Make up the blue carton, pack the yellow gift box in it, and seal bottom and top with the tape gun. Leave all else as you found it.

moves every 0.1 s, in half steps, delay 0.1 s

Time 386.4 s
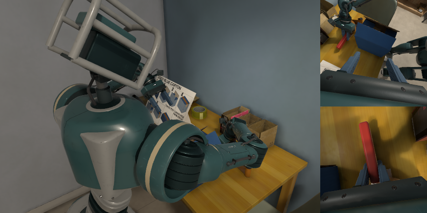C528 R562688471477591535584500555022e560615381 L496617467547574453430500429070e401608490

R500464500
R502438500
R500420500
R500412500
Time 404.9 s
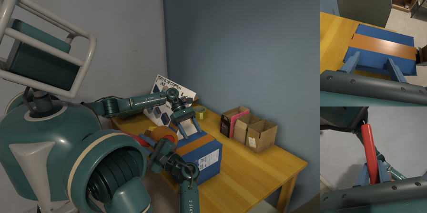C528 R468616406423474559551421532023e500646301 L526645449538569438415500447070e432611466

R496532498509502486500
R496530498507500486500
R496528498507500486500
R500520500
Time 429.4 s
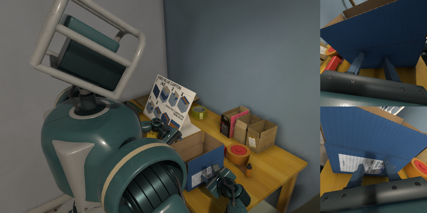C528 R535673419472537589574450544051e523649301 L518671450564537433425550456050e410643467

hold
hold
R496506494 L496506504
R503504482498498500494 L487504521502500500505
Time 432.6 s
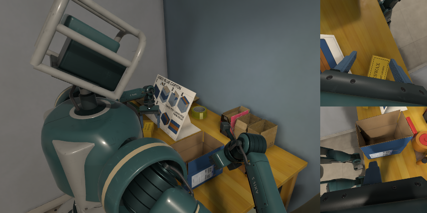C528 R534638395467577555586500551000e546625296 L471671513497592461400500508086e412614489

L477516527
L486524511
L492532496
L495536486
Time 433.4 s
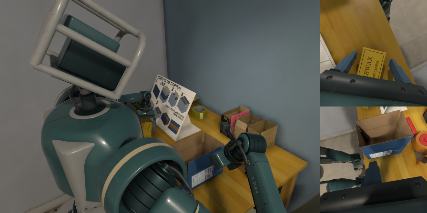C528 R534638395467577555586500551000e546625296 L465682516497592461400500509086e412617488

hold
L500500500500500500460
L500500500500500500460
L500500500500500500460
L500500500500500500460
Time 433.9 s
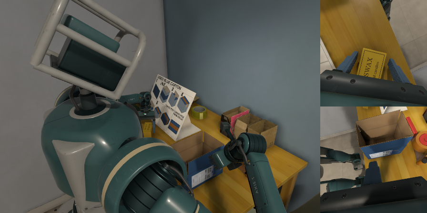C528 R534638395467577555586500551000e546625296 L465682516497592461400500509076e412617488

L500500500500500500460
L500500500500500500460
L500500500500500500490
L500500500500500500490
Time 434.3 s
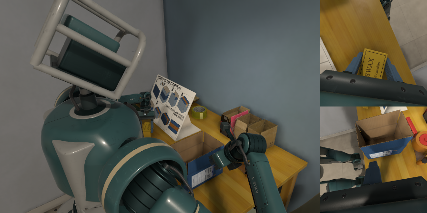C528 R534638395467577555586500551000e546625296 L465682516497592461400500509056e412617488

L500500500500500500490
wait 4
L500484500
L500466500
L500444500
L502428500
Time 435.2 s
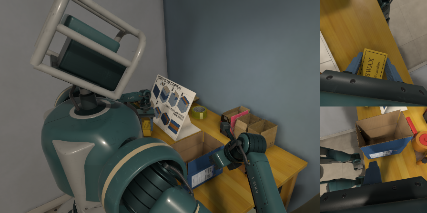C528 R534638395467577555586500551000e546625296 L465676516497592461400500509056e410614489

L502420502
L502426500
L500456500
L500486500
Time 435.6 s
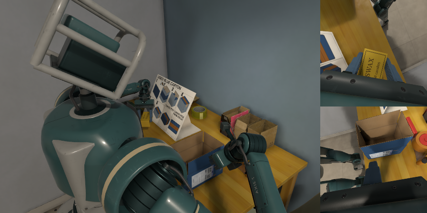C528 R534638395467577555586500551000e546625296 L465662516497592461400500509056e408610490

hold
L500500500
L500492500
L500454500
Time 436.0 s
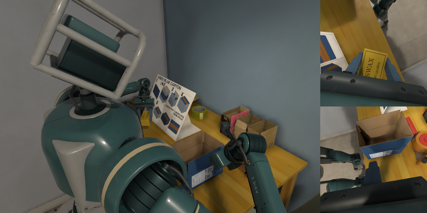C528 R534638395467577555586500551000e546625296 L465661516497592461400500509056e408609490

L502414500e494464510
L506400496e495452512
L510408490e501454512
L521426475500496500500e502466508
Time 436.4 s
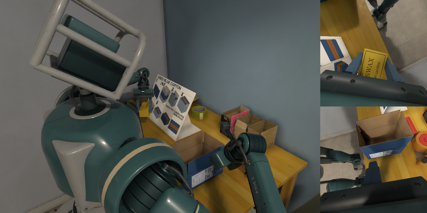C528 R534638395467577555586500551000e546625296 L465644515497592461400500509056e407603492

L532446459500492500500e502472506
L545470440498488500500e500484502
L555486428498484500500e508498502
L561496419498484500500
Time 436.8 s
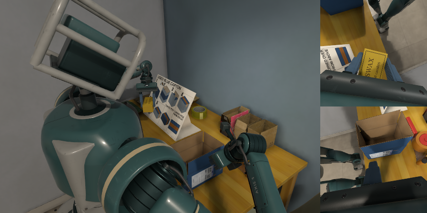C528 R534638395467577555586500551000e546625296 L475634503499592461400499500056e408597494

L564500415500484498500
L564500415500482498500
L564500415498482500500
L564500415498484500500
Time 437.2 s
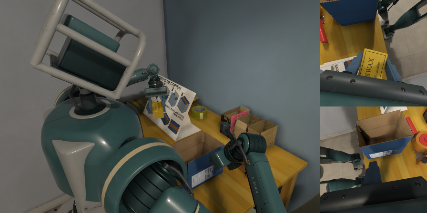C528 R534638395467577555586500551000e546625296 L487634486504592462401500489056e412599494

L564502415500484500500
L564500415500482500500
L564500415498484500500
L562500415500484500500
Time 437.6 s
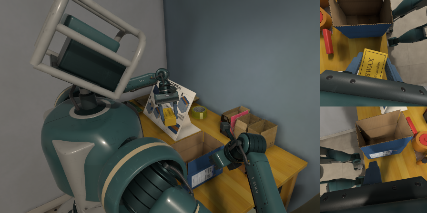C528 R534638395467577555586500551000e546625296 L501634468509592462403499476056e422603493

L562500415500482498500
L564500417500482498500e565506487
L562502417500484500500
L562500415500484500500
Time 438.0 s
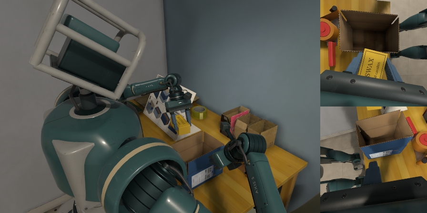C528 R534638395467577555586500551000e546625296 L517635447514592464407500462056e441606490

L564500415498484500500
L564500417500484500500
L559500423500484500500
L534500452500490498500
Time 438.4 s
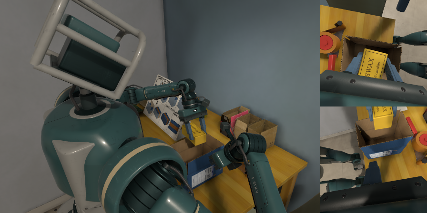C528 R534638395467577555586500551000e546625296 L531635428518592466413499451056e458607482

L511500483500496498500
hold
L498498502
hold
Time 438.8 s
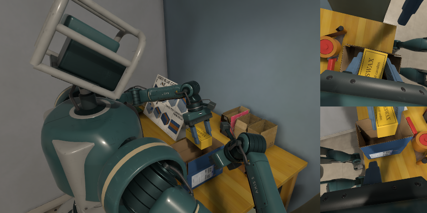C528 R534638395467577555586500551000e546625296 L533635426520592466414500450056e460607481

hold
hold
L500500502
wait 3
L492516502
L484536505
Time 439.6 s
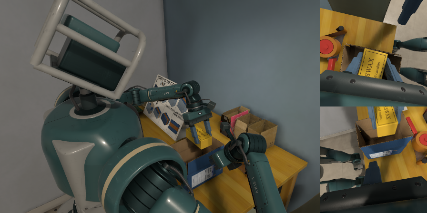C528 R534638395467577555586500551000e546625296 L533635427520592466414500450056e460607481

L488552505
L496562502
L498568500
L500566500
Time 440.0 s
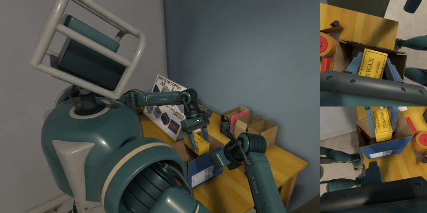C528 R534638395467577555586500551000e546625296 L530646427520592466413500450056e456612482

L500566500
L500566500
L498566500
L498564500
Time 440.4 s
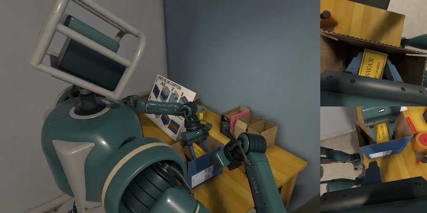C528 R534638395467577555586500551000e546625296 L531661427520592466414500450056e453619480

L500560500
L500556500
L500542500
L498530500
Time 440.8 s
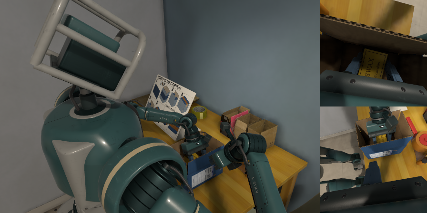C528 R534638395467577555586500551000e546625296 L531674427520592466413500450056e451624477

L498524500
L500522500
L500512500
L500504500
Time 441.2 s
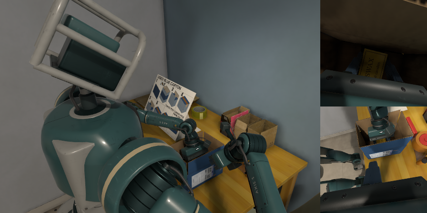C528 R534638395467577555586500551000e546625296 L530681427520592466413500450056e451626476

hold
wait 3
L500498498
hold
hold
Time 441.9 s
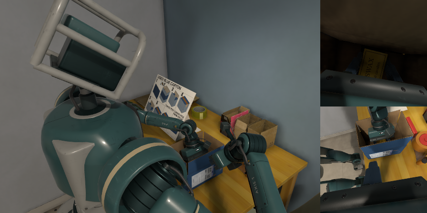C528 R534638395467577555586500551000e546625296 L530681427520592466414500450056e451626476

hold
L500500500500500500519
hold
hold
hold
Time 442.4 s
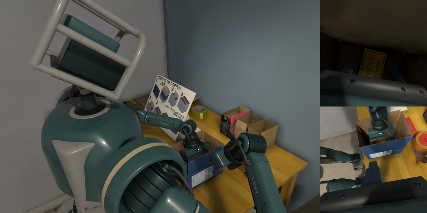C528 R534638395467577555586500551000e546625296 L531681427520592466414500450068e451626476

hold
hold
L502486500
L502462500
L502444500
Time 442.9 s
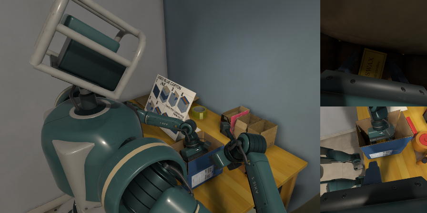C528 R534638395467577555586500551000e546625296 L531680427520592466414500450075e451626476

L502438498
L500434498504500504500
L498428502510500506500
L498422504512500507500
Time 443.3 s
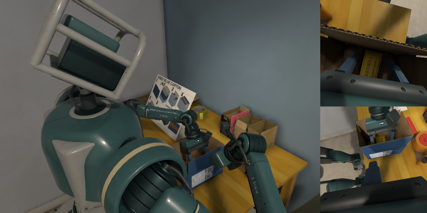C528 R534638395467577555586500551000e546625296 L531667427519593467414500450075e453621478

L498420504514500509500
L498420504514502509500
L498420504514502509500
L498438504510500508500
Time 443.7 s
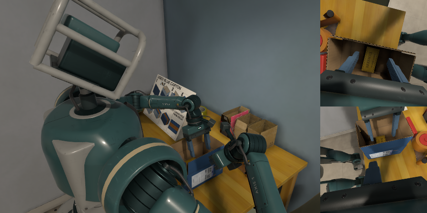C528 R534638395467577555586500551000e546625296 L530649428513597478414500450075e460611480

L500472502
hold
hold
hold
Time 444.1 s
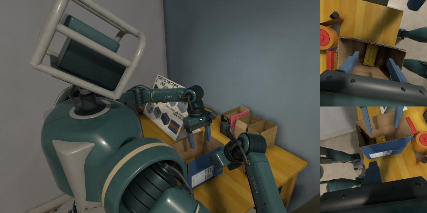C528 R534638395467577555586500551000e546625296 L530641428510598482414500450075e464605479

hold
hold
L500502500
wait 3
R465506520489502486500 L531498527502500506478
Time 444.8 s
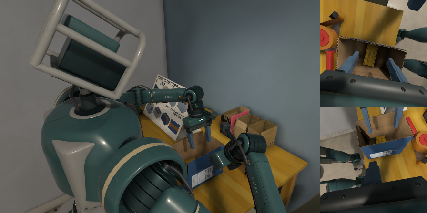C528 R534638395467577555586500551000e546625296 L530641428510598482414500450075e464606479

R430512539477504475500 L562496553503502514460
R420512548473506469500 L575498563503502518460
R424510543473508469500 L575500563503502516460
R430506537477506473500 L566500555503502514460
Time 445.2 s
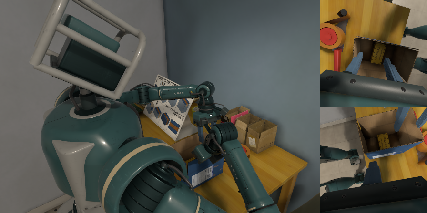C528 R522640402481588544587493550000e551626313 L541641437501599483414493450051e472601474

R437504535481504477500e506474626 L558502549505502512466
R441506533481506477500e505448622 L552508542504502510467
R435508535477506473500e494426638 L539522532502502508500
R435514535477506475500e480420633 L525538523502502506500
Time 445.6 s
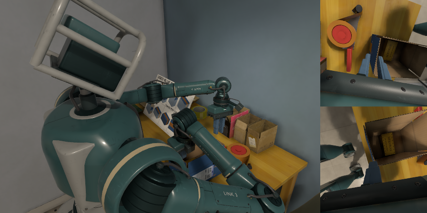C528 R508641410501595530587484547000e552620343 L554641448491598484414484451015e484594461

R451528526483504483500e480442589 L511552512
R475542513492502492500e490466540 L502552502
R490552504498500498500e500480510 L502532500
R498550502e504494496
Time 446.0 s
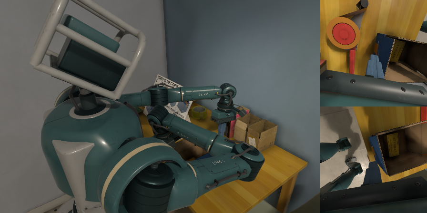C528 R497649416517597517585477547000e549606363 L557652451488598485414482452000e489597453

R500528500e502504494
Re500502498
R500500500
hold
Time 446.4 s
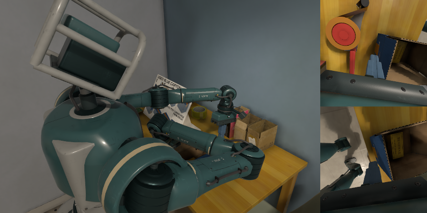C528 R497654416516597517585477547000e549607363 L557652451488598485414482452000e489597453

hold
R512500507500498500500 L484500493500498500500
R523500513 L469500487500496500500
R523500515 L468502489
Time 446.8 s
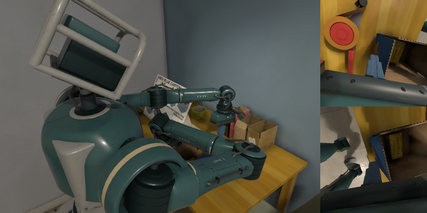C528 R499654417516597518585477548000e550606362 L555652450488598486415483451000e487597456

R521500515 L475500487
R523502515 L477502483498500502500
R525504517500500498500 L475506481496500504500
R527510519502500498500 L475512481496500504500
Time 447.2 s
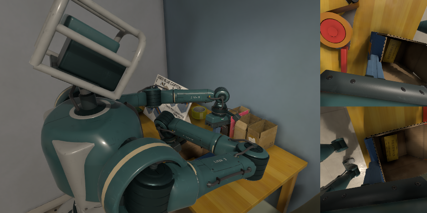C528 R504654420516597517585477548000e551605361 L549652447488598485415482450000e482601463

R527516521502500498500 L475518479496502504500
R525524519 L475526479496502506500
R523528519502500498500 L477532479496500506500
R529530521 L473532479498500504500
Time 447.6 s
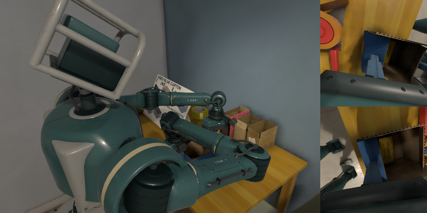C528 R510659424518597518584475548000e551606359 L543657443484597483416478451000e478605466

R531530523 L469532477498500504500
R531530519 L471532479
R523534513500500500500 L477536485
R510538506498500504500 L490540494500500496500
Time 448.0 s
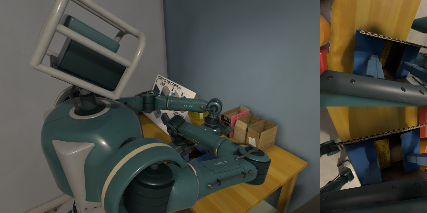C528 R515665428517597518584476548000e551608358 L538663439483597483416477451000e475609468

R500538498494498508500 L500542502504500492500
R492536492494498510500 L508538508506500490500
R487534489494500510500 L513536511506500490500
R483532485492500510500 L517532515508498492500
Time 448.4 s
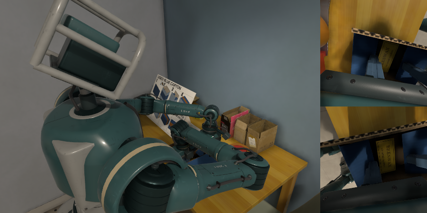C528 R514673427510598514585484549000e550612357 L539671440491599486414485451000e473612469

R481526485492498510500 L519528517508498492500
R477522483493498512500 L521522517507500488500
R477516483493500512500 L521516517507500486500
R479510485493500512500 L521512517507498488500
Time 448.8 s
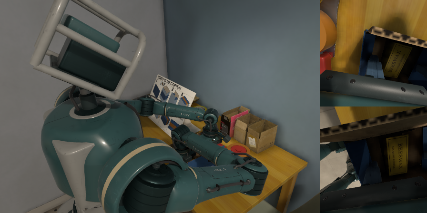C528 R510677424503599510586493551000e550615356 L543675443498600490414493450000e473613468

R481508487494498510500 L519508515506498490500
R490504492496498506500 L510506510504500494500
R492502494
hold
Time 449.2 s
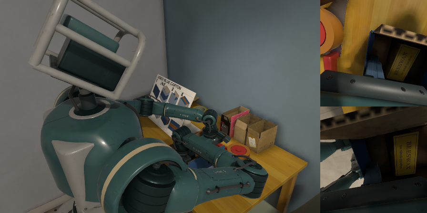C528 R508678422497600507586499551000e549616355 L545676445503600494414500449000e472614469

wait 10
R496502498500500500500 L504502506500500500500
R508496506504500492500 L492498496496500508500
R521488517509502484500 L477490485491500516500
R529474525511502481500 L471476475489502519500
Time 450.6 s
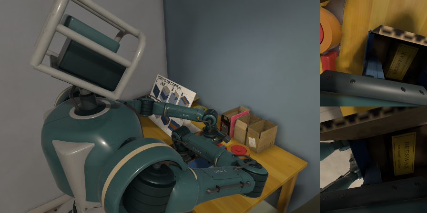C528 R509677423501600509586494551000e549616356 L544676444499600492414495449000e472614468

R529464525509502484500 L471464475489502517500
R523458519509502486500 L477456479489502517500
R515454511509500486500 L485452487491502514500e510488496
R500450502507500488500 L502450498494502510500e516484491
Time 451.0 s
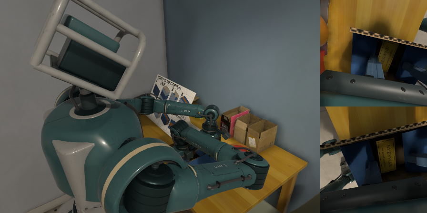C528 R515669428514598516585480549000e551611358 L538668439486598484415480451000e473612469

R488446493504500494500 L514446507496500506500
R488434493 L512434507
R496424498 L504424502
R498420500 L502418500
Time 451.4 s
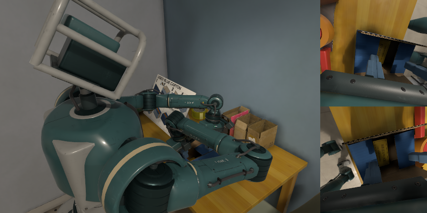C528 R513656427518597519584475548000e552605359 L540654440483597481416476451000e476606468

R500424498 L502424500
R500454498 L500454500e504468506
R500486500 Le502482504
hold
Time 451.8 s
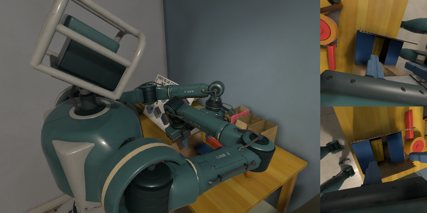C528 R513643427518597519584475548000e553597360 L540641440483597482416476451000e477599469

hold
hold
L500500500
R516500491506498508515 L484500511494500492515
R543500474519496521500 L457500528481496477500
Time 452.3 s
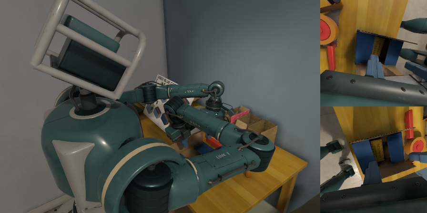C528 R514643427517597519584476549000e553597360 L540641440483597481416476452000e477598469

R562498461527494533527 L438498539473492467530
R568498459530494537500 L432496541470492465500
R568496459530494537524 L432496543470494465527
R568496459530492535500 L432496543468494465500
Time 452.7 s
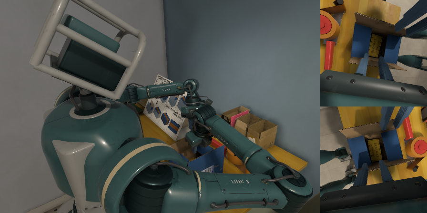C528 R527643419493592538587487548034e561603334 L526641448508592462413487452031e454605485

R557506465527494531512 L442506537473494469515
R539524476523496525500 L459522526479494475500
R523542487517496519500 L479540513483496481500
R510554498513496515500 L494556504487498485500
